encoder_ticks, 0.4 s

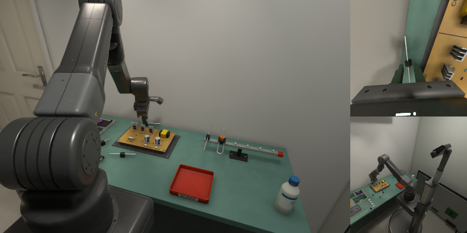R joints -20 66 73 -3 22 95, 692 151 40, 31 9 -95, -91 -27 -32, 27. Torso joints 453. Base. Camera -127 -263 549, 84 26 -47, 30 -95 3
1826,2801,2879,2018,2298,3134,27,453,0,0,2048

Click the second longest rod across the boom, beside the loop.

1828,2813,2869,2020,2296,3131,27,453,0,0,2048
